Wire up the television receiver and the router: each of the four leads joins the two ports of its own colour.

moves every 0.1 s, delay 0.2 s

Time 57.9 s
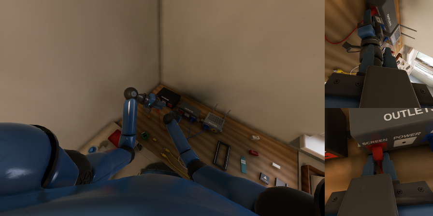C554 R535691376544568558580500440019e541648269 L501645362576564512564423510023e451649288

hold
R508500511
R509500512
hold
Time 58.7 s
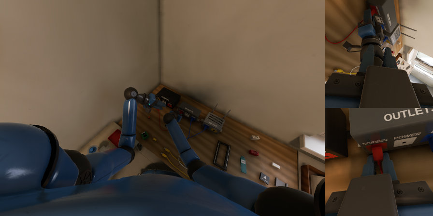C554 R535690376543569558580500440019e542648270 L502644362576564512564423510023e451649288

R501499500498500502500
R501498500494500505500
R503499502
R505500505
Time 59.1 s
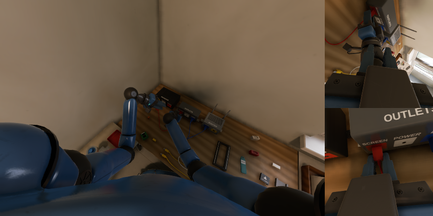C554 R534690374541572556581500441019e541648267 L501645361576565511564424510023e450649287

R507500508
R508500510
R508500510500500500500
hold
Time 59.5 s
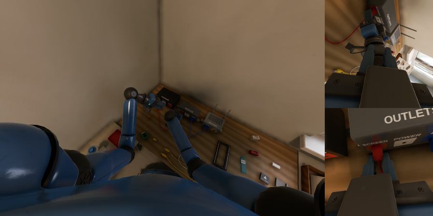C554 R535690376540574554580500440019e542648271 L501644362576564512564423510023e451649288

hold
R508501510
R508501511
hold
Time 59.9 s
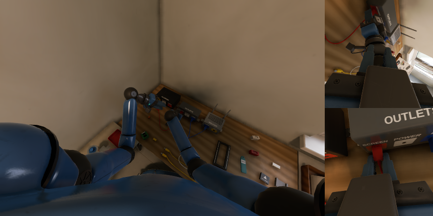C554 R535690376540575553580500440019e542648271 L501644362576564512564423510023e451649288

R509501512
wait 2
R505502507506500496500
R502503503510500493500
R501503501510500493500
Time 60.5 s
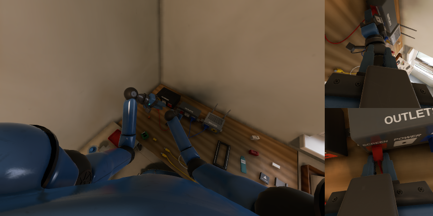C554 R535690376539575553580500441019e542648272 L502644362576564512564423510023e451649288

R502502501509500494500
R504502503506500495500
R506502506
R507501508
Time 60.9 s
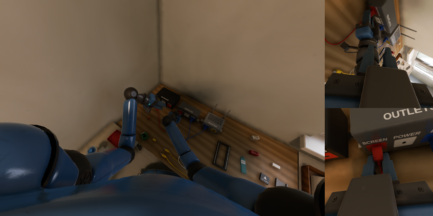C554 R534691375546562563581501441019e541649266 L501645362576564511564424510023e450649287

R508501510
R508502510
hold
hold
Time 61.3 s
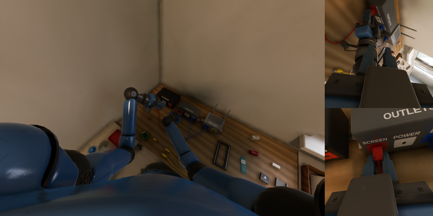C554 R535691377546562563581500441019e542649267 L501644362576564512564423510023e451649288

R508502511
R509502512
hold
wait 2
R504501506
